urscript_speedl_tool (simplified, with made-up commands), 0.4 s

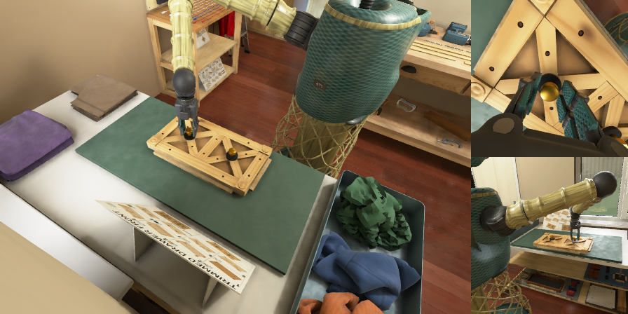R -148 735 772, 0 100 -1, 100 0 -8, 40. Base. Camera 825, 5 76 65, 100 -7 0

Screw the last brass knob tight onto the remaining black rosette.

speedl(in_tool([0.000, -0.002, 0.004, 0.00, 0.00, 0.00]), a=5)
rq_move(164)
set_base([0.000, 0.000, 0.000])
